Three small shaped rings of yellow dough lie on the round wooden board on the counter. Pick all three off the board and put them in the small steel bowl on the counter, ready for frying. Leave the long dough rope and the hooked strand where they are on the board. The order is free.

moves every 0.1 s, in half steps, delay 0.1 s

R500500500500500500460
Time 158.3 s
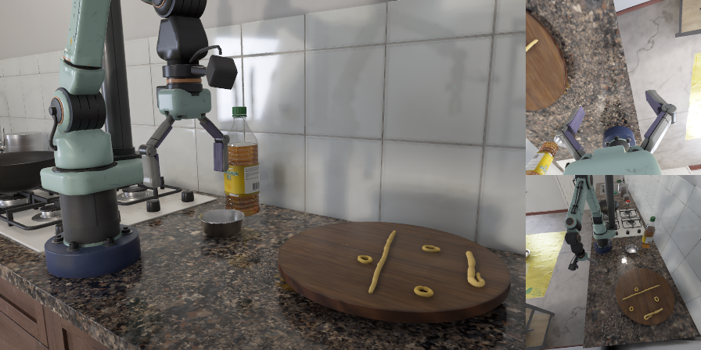C511 R478526368500600500437500422092e442444416

R514506503498500499460
R539514508498498496460
R571524513496498495460
R598534517495496493462
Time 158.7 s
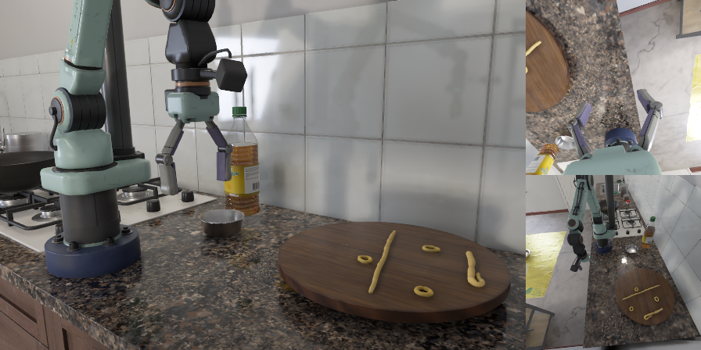C511 R482527369501600499438500422065e443444416

R616540523493496492500
R624544525494496490500
R627544524494496490500
R629544525493496489500
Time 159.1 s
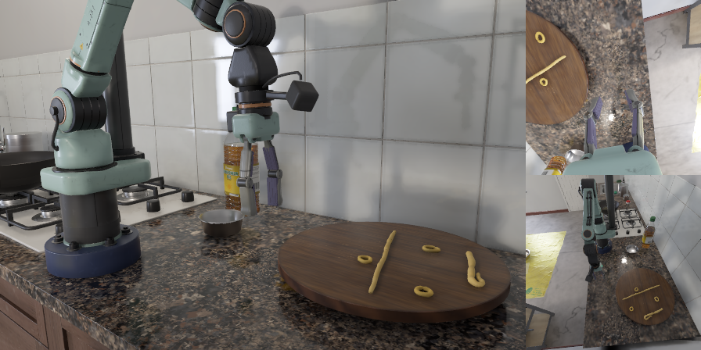C511 R501534373506600496439500420037e452450414

R629544525492496491500
R629544525492496491500
R627544524493496489500
R627546524493494489500
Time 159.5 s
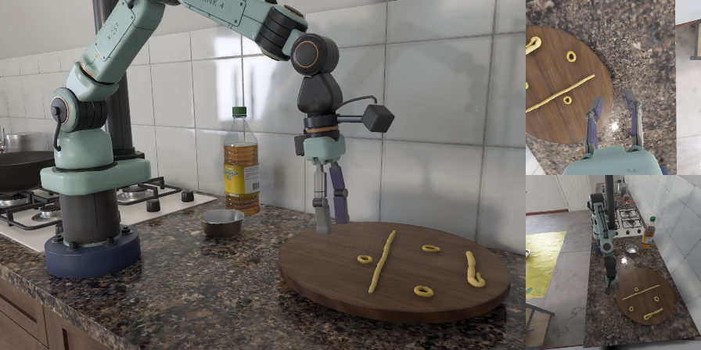C511 R524542378511599492441500419037e464460413

R622550521493496489500
R615556520493496492500
R593556514493496492500
R568552506495496493500
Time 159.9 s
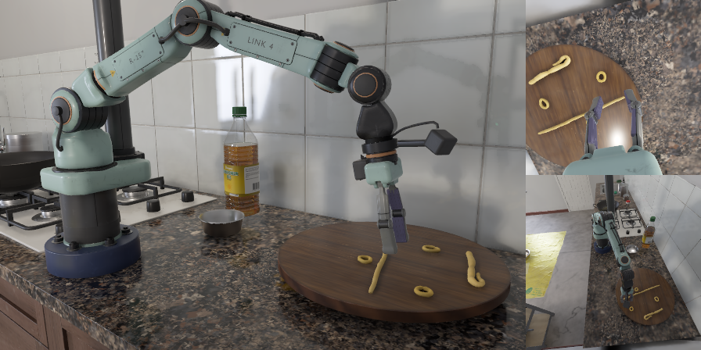C511 R545551382517598488443500418037e477476414

R538538501
R517522498
hold
hold
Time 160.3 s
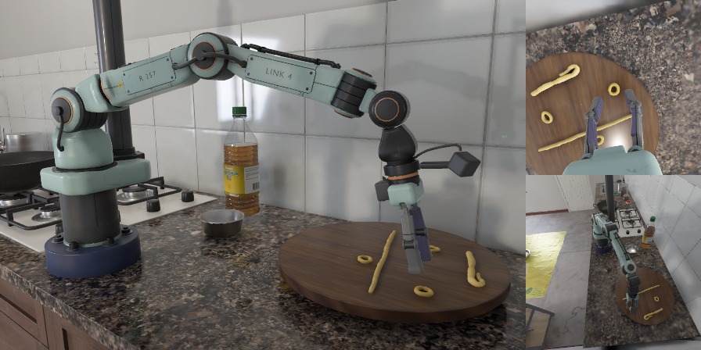C511 R551557382520597487445500417037e482488414

hold
R504516498
R505530496500502500500
R506542494
R506540494
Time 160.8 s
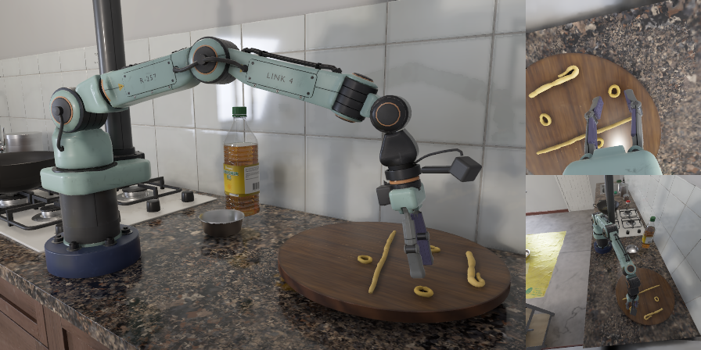C511 R552560382520597487444500417037e482491414

R505532496
R504522498500500500482
hold
R501504498500498500500
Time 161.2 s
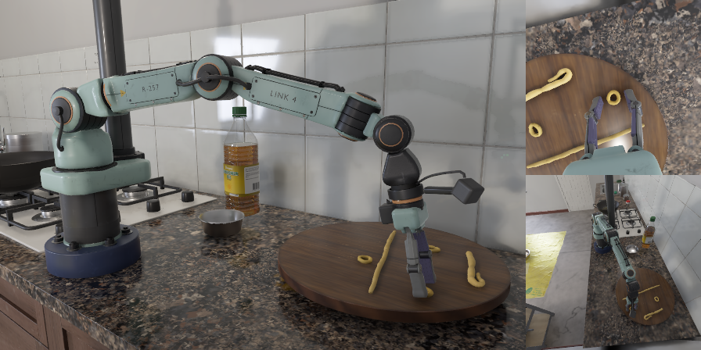C511 R553565381520597487444500417037e483497414

hold
R500500500
hold
hold
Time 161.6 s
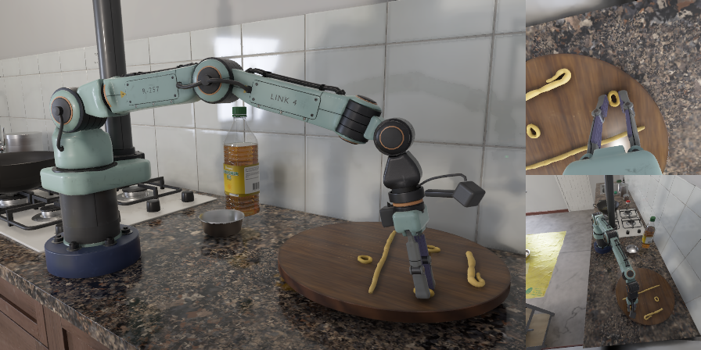C511 R553566381520597487445500417019e483497413

R499482502
R498464503
R491450511
R486450517
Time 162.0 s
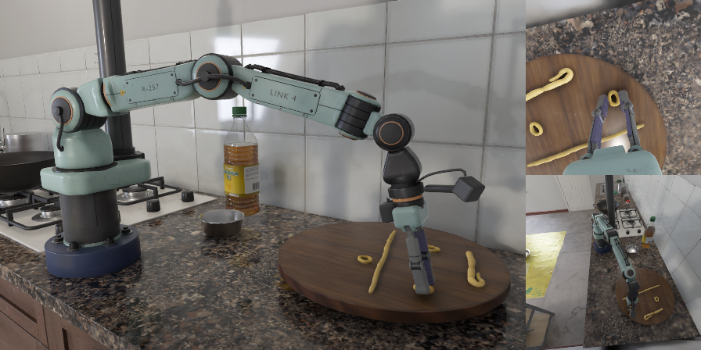C511 R553563381520597487445500417019e483495414

R487464515
hold
R496494502
hold
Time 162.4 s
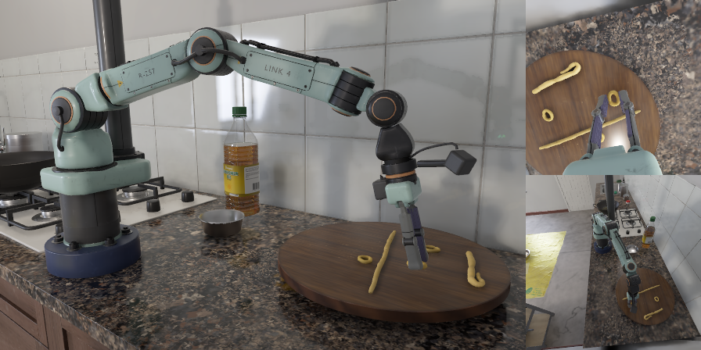C511 R551557383520597487445500417019e481486415

hold
R498500503
R483496522499494502500
R463492545501490503500
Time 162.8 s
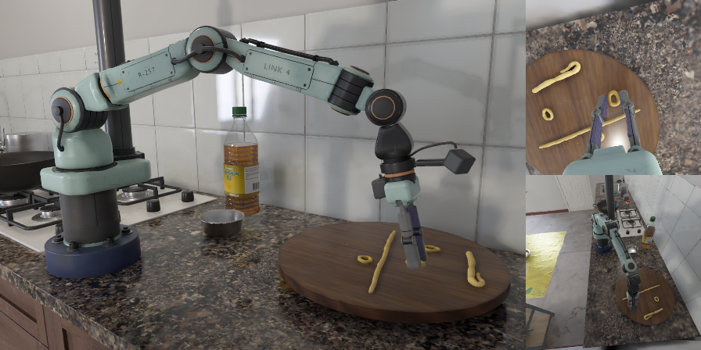C511 R550557384520597487445500417020e481486415

R440488569501484505500
R425488586501480505500
R418488596500478507500
R414488598502476508500
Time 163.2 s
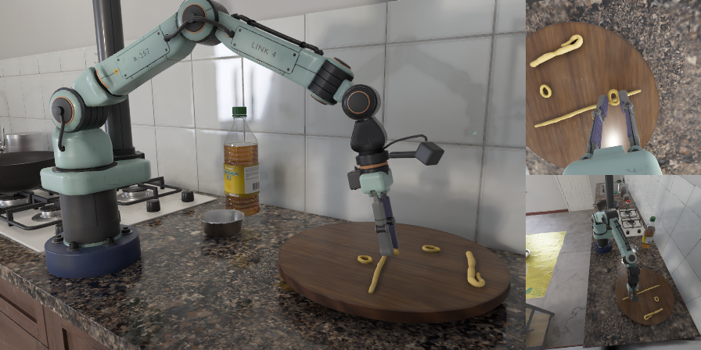C511 R542555394519598489452499413019e477473420

R414488598502476508500
R414490598502476508500
R413492600501478510500
R413492600501478510500
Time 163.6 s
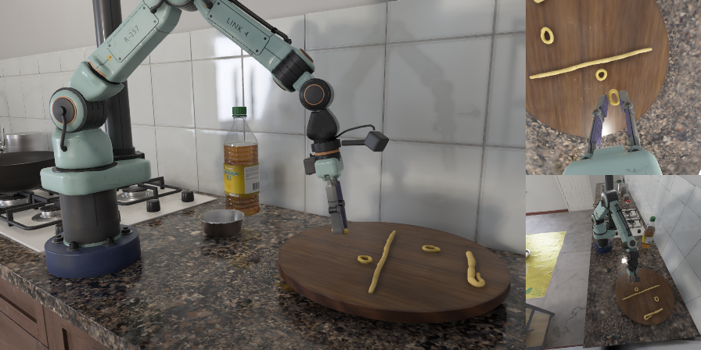C511 R527553411516598492465498406019e469459428

R414494598502478508500
R414496598502476508500
R414498598504476509500
R414500598502478508500
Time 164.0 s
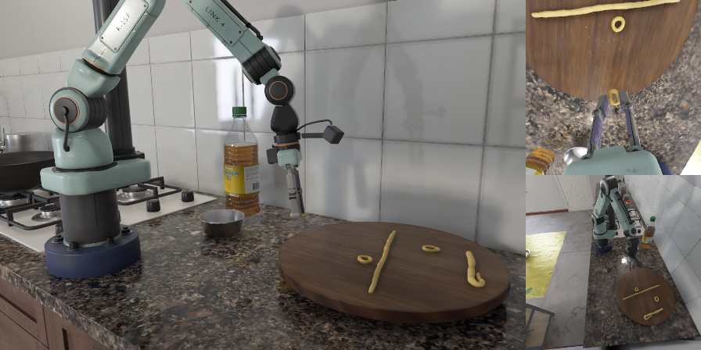C511 R512551428513599495478497402019e461450435

R416502599502478508500
R417504598502478508500
R417506598501476510500
R415510597501476510500
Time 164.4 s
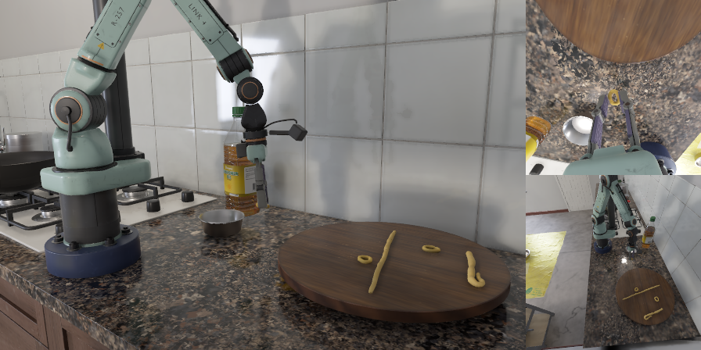C511 R497552445509600497492498400019e454446441

R414516598502478508500
R418520596502478508500
R421530591502478508500
R430540582502478508500
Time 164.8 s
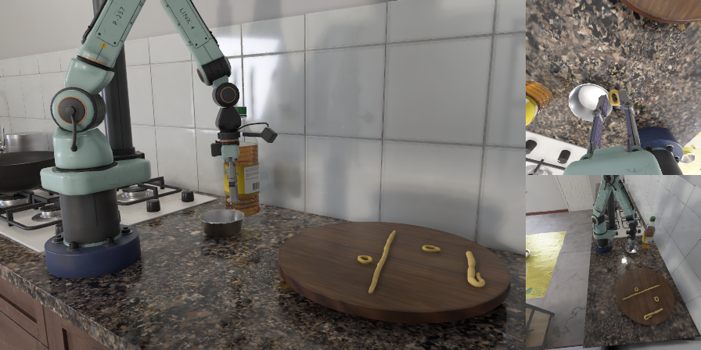C511 R482554462504600499506498400019e451444447

R447546560501484505500
R468544537
R486530517502496501500
hold
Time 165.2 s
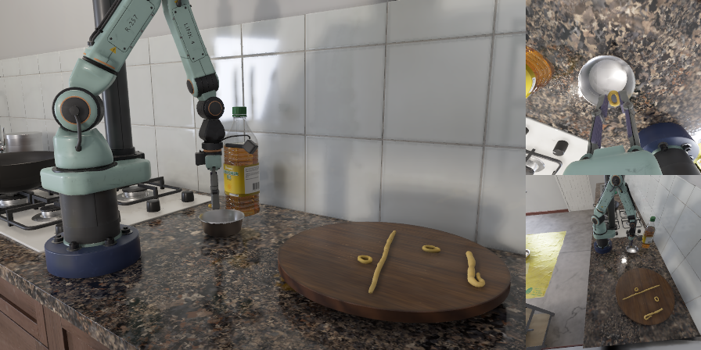C511 R472561473500600499516499401019e456448454

R499504502
hold
hold
R502518501
R502536501
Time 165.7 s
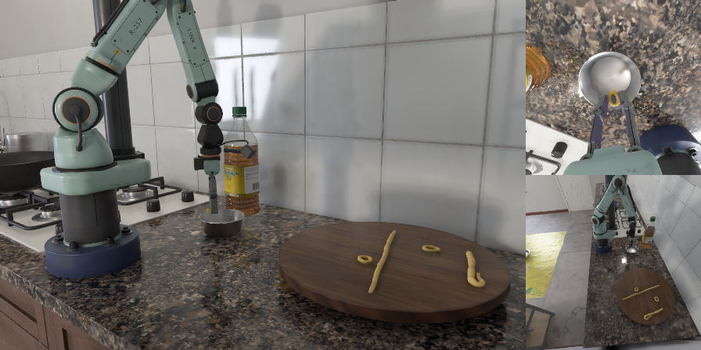C511 R471563474500600500517500401019e458449455

R502548501
R502546501
R502538501
R500528500500500500509
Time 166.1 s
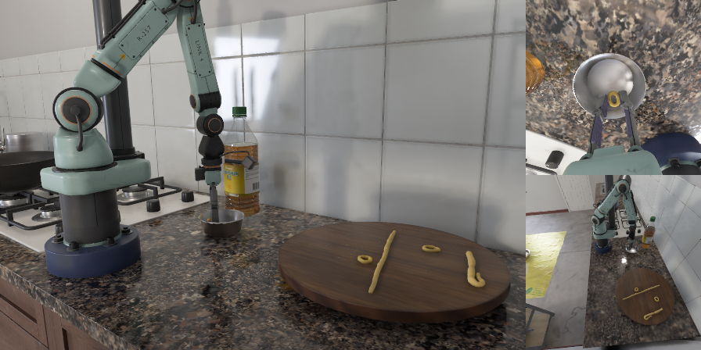C511 R471570475500600500517500401019e464455457

R500518500
hold
R500502500
hold
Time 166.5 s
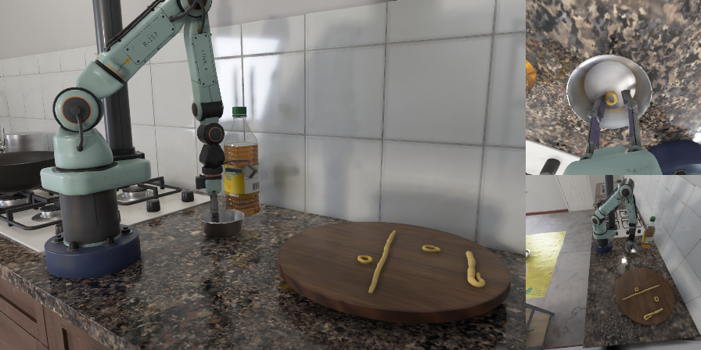C511 R471574475500600500517500401028e467458458

hold
hold
hold
R500488500
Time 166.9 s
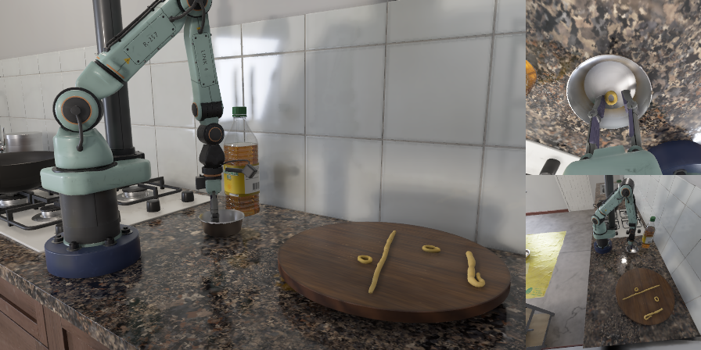C511 R471574475500600500517500401028e467458458

R500476500
R500462500
R500458500
R500468500
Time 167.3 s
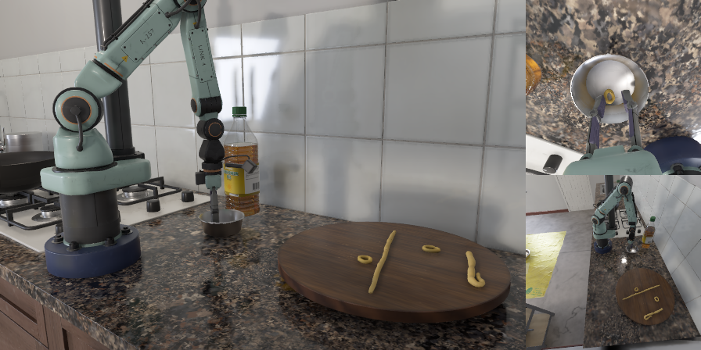C511 R471570475500600500517500401028e464455457

hold
hold
hold
R504474498
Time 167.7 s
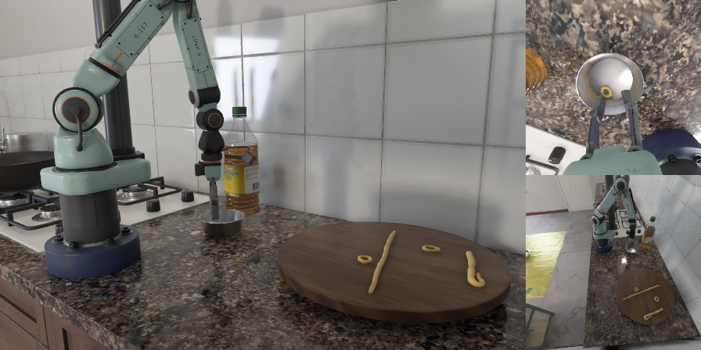C511 R471566474500600500517500401028e461452456

R510450490
R532432468500502500500
R555434444500506500500
R578446425500514500500
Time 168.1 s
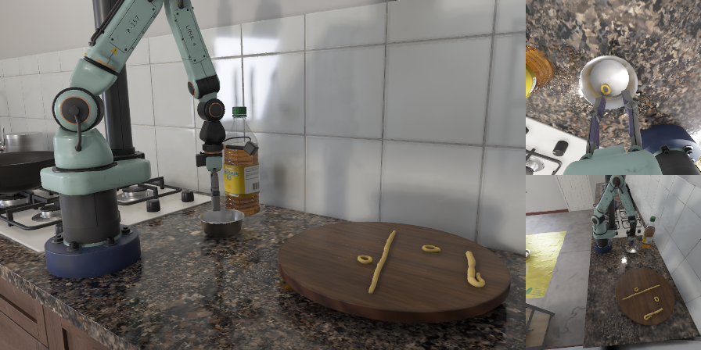C511 R473560473500600500517500401028e455447452

R589462413500520500511
R594476408499524502500
R596484405500526500500
R596488405500526500500
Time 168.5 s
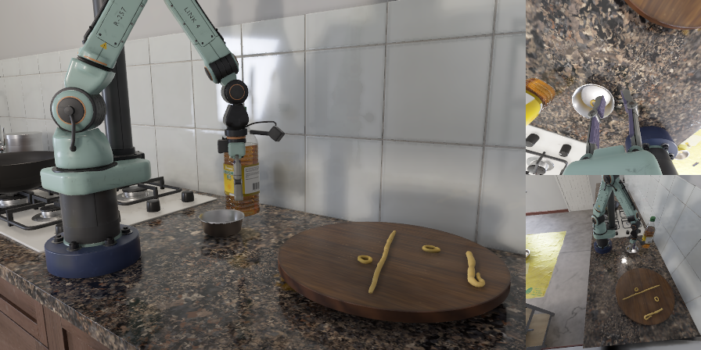C511 R488552459500600500506500400031e453445444

R596490405498526499500
R596494405498526499500
R596496405498526499500
R596500405500528500500
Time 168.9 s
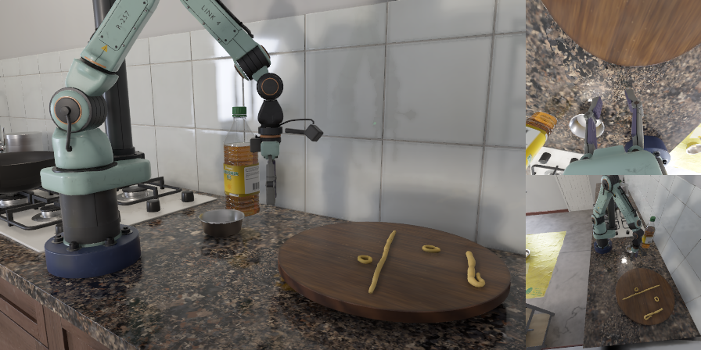C511 R505550442500600500491500400039e460449438

R596502405500528500500
R596506405500526500500
R595508407498526499500
R591516409499526497500
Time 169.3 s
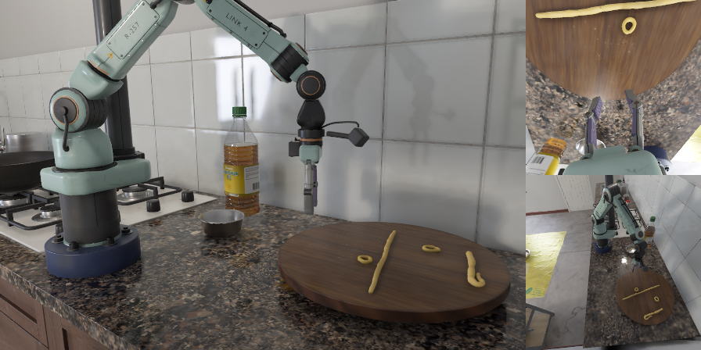C511 R522550426499600500474500403039e469458431

R585522415499524497500
R567532435499518497500
R544534459500512500500
R522526478
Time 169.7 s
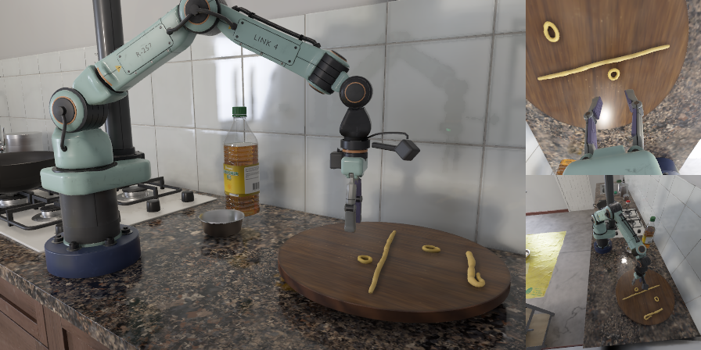C511 R537554411500600500461500408039e478472425

R509514492
hold
hold
hold
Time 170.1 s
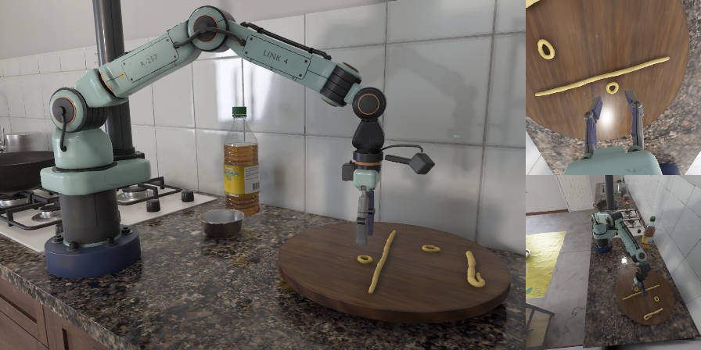C511 R540557409499600500458500409039e481477423

hold
R500516500
R501532503
R501542503500502500500
R501542503
